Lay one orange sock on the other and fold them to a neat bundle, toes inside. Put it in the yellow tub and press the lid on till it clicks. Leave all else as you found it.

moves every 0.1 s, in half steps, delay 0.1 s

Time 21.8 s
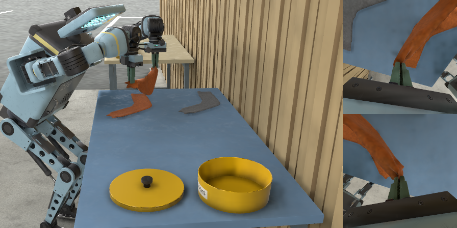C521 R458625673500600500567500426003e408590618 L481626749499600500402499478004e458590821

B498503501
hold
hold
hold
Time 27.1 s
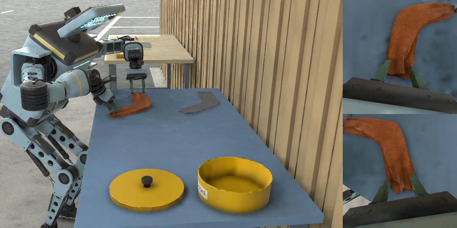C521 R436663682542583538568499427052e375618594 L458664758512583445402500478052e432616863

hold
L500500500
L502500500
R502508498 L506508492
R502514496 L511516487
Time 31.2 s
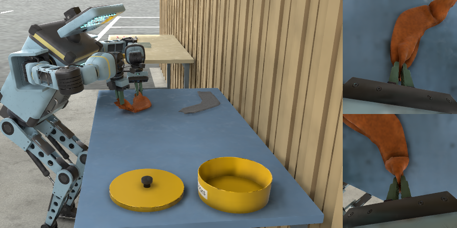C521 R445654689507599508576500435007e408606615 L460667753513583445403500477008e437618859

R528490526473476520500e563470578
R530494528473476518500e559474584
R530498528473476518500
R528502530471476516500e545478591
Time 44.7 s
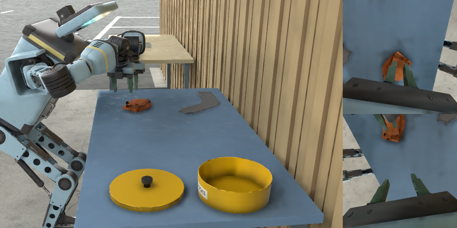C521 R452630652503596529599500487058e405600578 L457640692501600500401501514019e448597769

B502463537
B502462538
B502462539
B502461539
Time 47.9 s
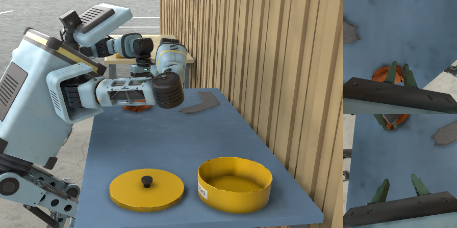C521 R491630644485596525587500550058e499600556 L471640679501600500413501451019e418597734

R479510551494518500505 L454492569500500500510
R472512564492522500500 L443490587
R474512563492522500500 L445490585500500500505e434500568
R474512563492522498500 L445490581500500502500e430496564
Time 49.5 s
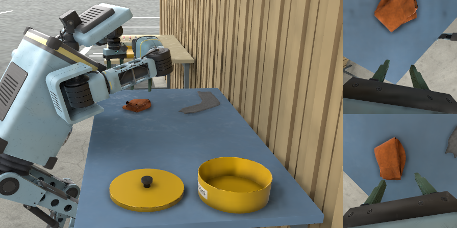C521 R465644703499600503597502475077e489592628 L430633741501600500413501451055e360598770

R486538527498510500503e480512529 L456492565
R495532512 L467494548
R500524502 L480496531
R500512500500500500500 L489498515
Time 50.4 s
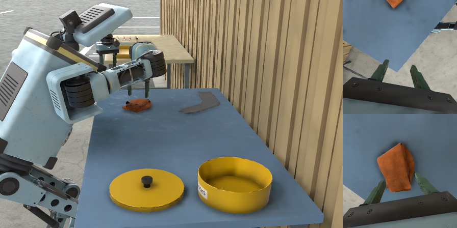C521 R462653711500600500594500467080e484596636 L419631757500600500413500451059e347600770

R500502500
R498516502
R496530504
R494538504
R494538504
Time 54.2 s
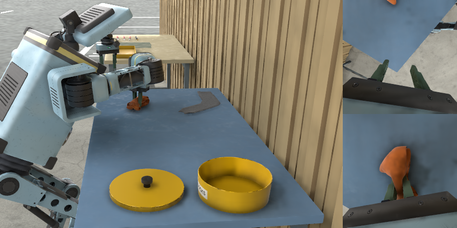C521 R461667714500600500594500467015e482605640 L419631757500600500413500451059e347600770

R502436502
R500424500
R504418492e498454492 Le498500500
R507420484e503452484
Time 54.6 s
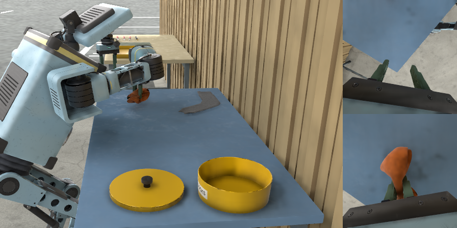C521 R461653714500600501594500467015e482596639 L419631757500600500413500451059e347600770

R516428465
R525438445
R532448428
R537454416
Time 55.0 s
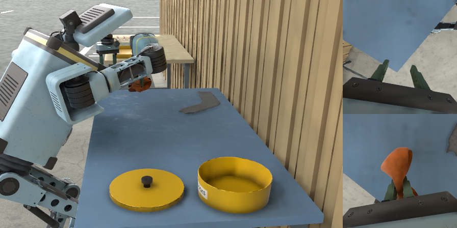C521 R464639707500600501594500467015e486590633 L419631757500600500413500451059e347600770

R542462408498500502500e543480412
R544472403e540482406
R547486395
R547496391
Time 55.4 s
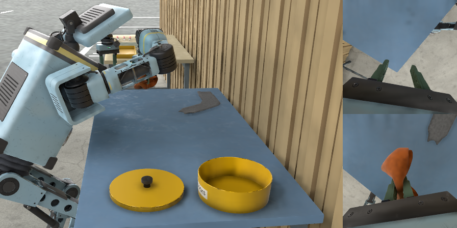C521 R474630685500600501594500467015e497586608 L419631757500600500413500451059e347600770

R549498389
R549500387e519508383
R549500387
R549500387
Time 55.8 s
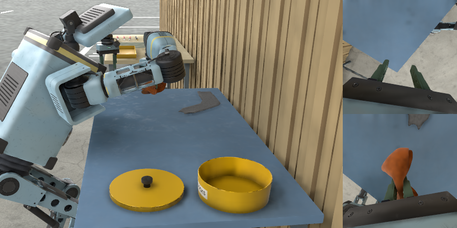C521 R483630663500600501594500467015e501588589 L419631757500600500413500451059e347600770

R549500389
R549500389
R549500389e477522390
R549500389e468520396
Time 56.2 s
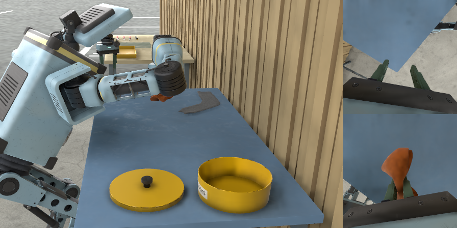C521 R494630639500600501594500467015e500593564 L419631757500600500413500451059e347600770

R551500387e462522401
R551500387e457524409
R549498389e455522419
R549500389
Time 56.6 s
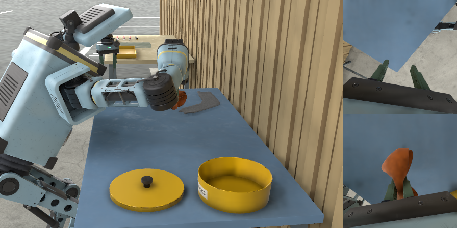C521 R506630611500600500594500467015e489600537 L419631757500600500413500451059e347600770

R549500389
R549500389
R549500389
R549500389
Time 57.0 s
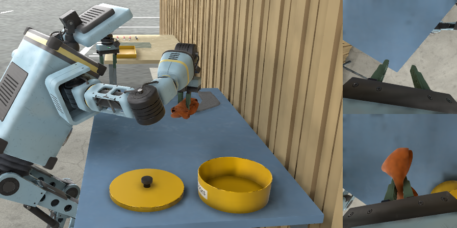C521 R517630587500600501594500467015e479605524 L419631757500600500413500451059e347600770

R551498389
R549500391
R542500410
R532500430
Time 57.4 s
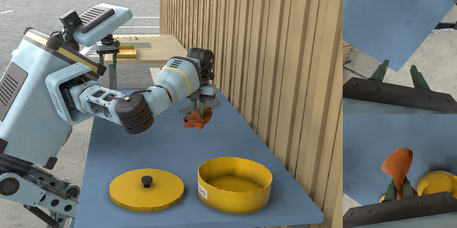C521 R527630563500600500594500466015e473608518 L419631757500600500413500451059e347600770

R528500440
R530498438
R534498428
R537500418
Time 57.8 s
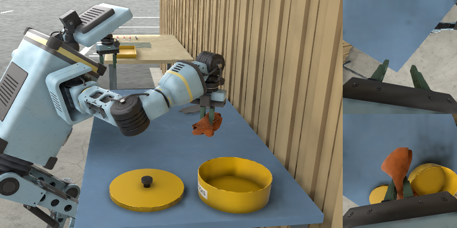C521 R534630548500600500594500467015e471608517 L419631757500600500413500451059e347600770

R528500436
R514500467498500500500
R507498488
R507498490
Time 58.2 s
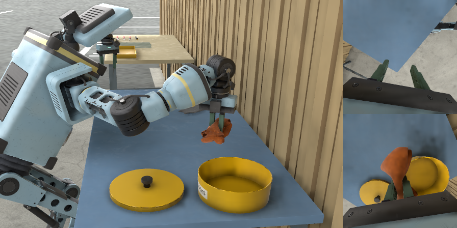C521 R539630537500600500594500467015e472608517 L419631757500600500413500451059e347600770

R507500488
R505500488
R505500490
R505500490
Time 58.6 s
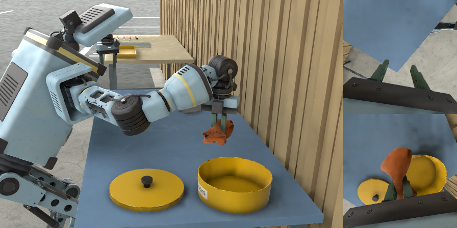C521 R540630535500600500594500467015e472608517 L419631757500600500413500451059e347600770

R507500488
R507498488
R505498488
R505500488
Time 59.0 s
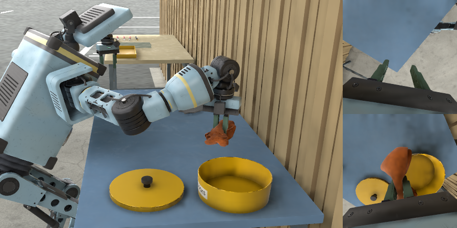C521 R541630532500600500594500467015e473607518 L419631757500600500413500451059e347600770

R505500488
R505498488
R505498488
R503502486e500500500
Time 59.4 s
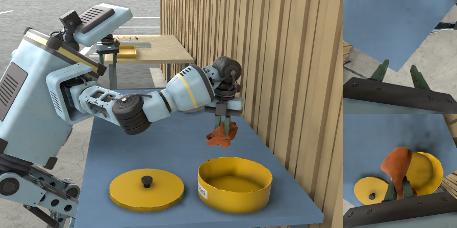C521 R542630529500600500594500467015e473607518 L419631757500600500413500451059e347600770

R501506482e498500498
R503504482e500500500
R509498491e508498506
R518494475e515498513
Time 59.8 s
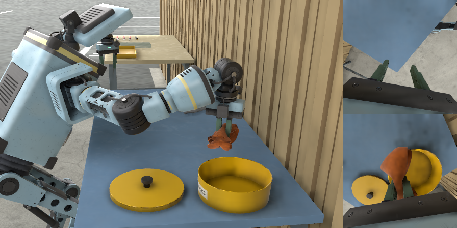C521 R543630526500600500594500467015e473607518 L419631757500600500413500451059e347600770

R527496446
R532500432
R527500444
R518498461
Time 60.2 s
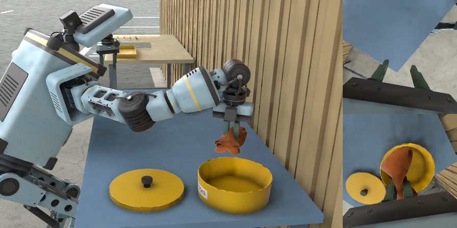C521 R549630515499600500594501467015e479605524 L419631757500600500413500451059e347601770

R511498481e472362504
Re462366498
Re460368496
Re462366496
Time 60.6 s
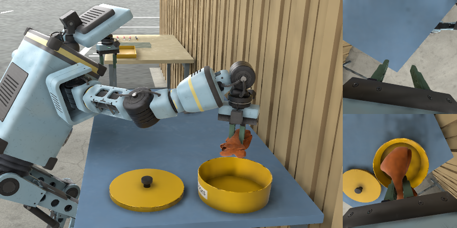C521 R550629512500600499594500467015e480604525 L419631757500600500413500451059e347601770

Re462366496
Re462366496
Re462366496
hold
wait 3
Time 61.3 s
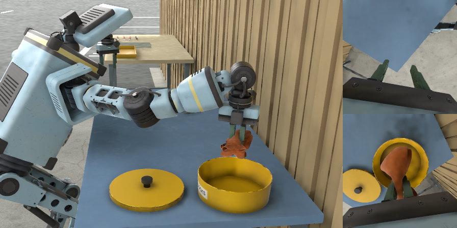C521 R551630512500600500594500467015e481604525 L419631757500600500413500451059e347601770

hold
hold
R498532498
R498566496
R500580494
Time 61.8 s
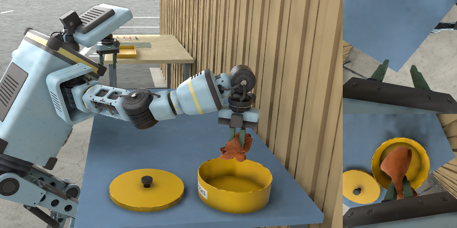C521 R550637511499600499594500467015e478607523 L419631757500600500413500451059e347601771

R502578496
R500576498
R500574498
R500568498502500498500
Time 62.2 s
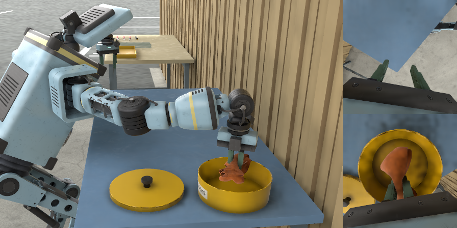C521 R551654511499600499594500467015e475610520 L419631757500600500413500451059e347601771

R500560498
R500548498
R500534500
R500524500
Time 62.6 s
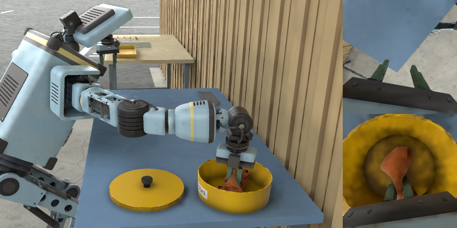C521 R551665510500600500594500467015e474611519 L419631757500600500413500451059e347601770

R500516500500500500510
R500508498500500500505
R498504498500500500511
R498502496
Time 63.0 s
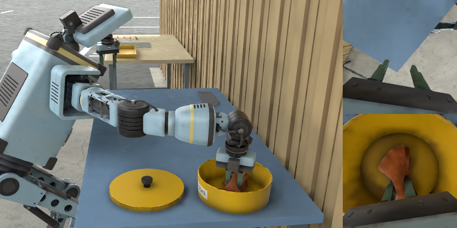C521 R551666510501600500594500467026e474611519 L419631757500600500413500451059e347601770

R498502496500500502524
R498502496
R500502496500500500518
hold
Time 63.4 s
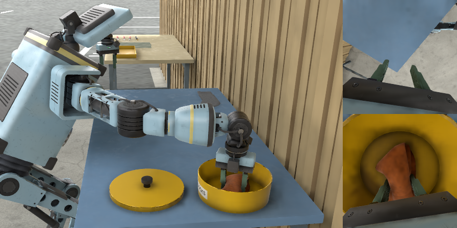C521 R550666510500600500594500467057e474611519 L419631757500600500413500451059e347601770

R498502496498500500516
hold
R498502496500500502500
hold
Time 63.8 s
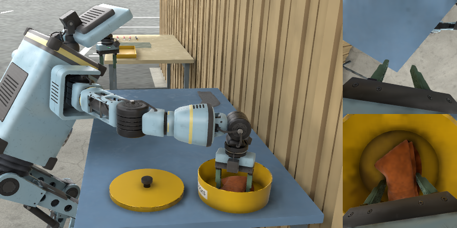C521 R550666509501600500594499467080e473611518 L419631757500600500413500451059e347601770

hold
L500500500
hold
R500496500
R500466502
R502432508500500500497
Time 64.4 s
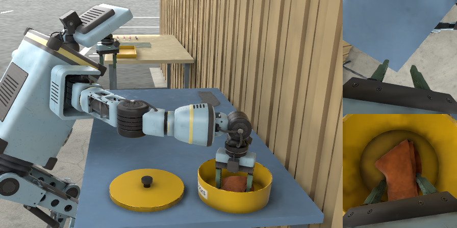C521 R550665509500600500594500467080e473611518 L419631757500600500413500451059e347601771

R497414518
R488416529500500500490
R475430547
R464448562
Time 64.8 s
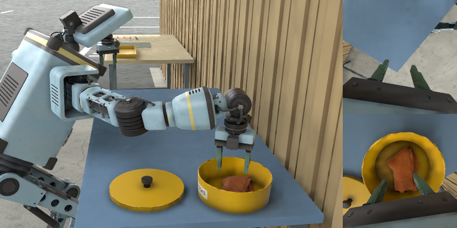C521 R549648514501600500594499467070e473609518 L419631757500600500413500451059e347601771

R455468577
R449484587e471506480 Le500500502
R444496591e475506480
R444500593502500502497e481504487
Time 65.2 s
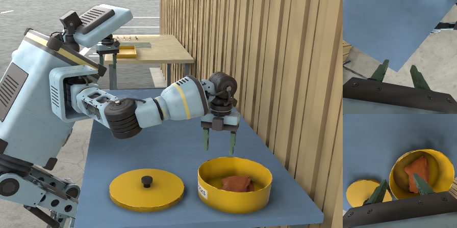C521 R539641531501600499594499467070e467609514 L419631757500600500413500451059e347601770

R444502593e489502491
R444504593e494504496
R444502595
R444502595
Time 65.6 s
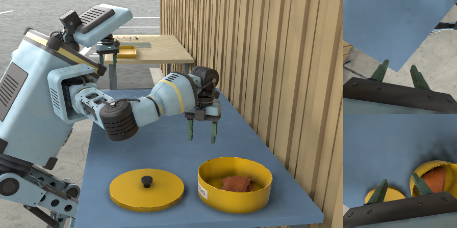C521 R527641551501600500594499467067e464610512 L419631757500600500413500451059e347600770

R444502595
R444502593500500502497
R444502595502500502497
R444502595
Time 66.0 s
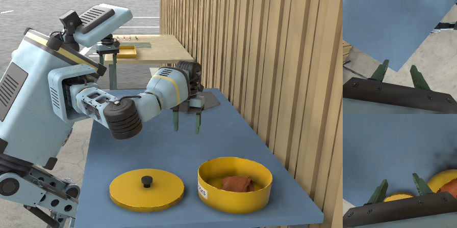C521 R515641571501600499594499467064e467609513 L419631757500600500413500451059e347600770

R446502589
R451502581
R464502562
R477500541
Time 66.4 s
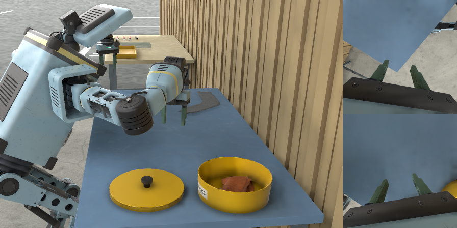C521 R504641589500600500594500467064e475608519 L419631757500600500413500451059e347600770

R489500519
hold
hold
hold
B499499498
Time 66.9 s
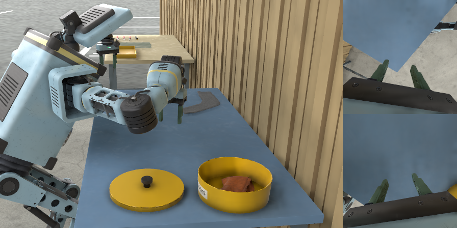C521 R502641593500600500594500467064e478608522 L419631757500600500413500451059e347600770

B497494492
B494487483
R500502496500500500500 B491480474
B488475467
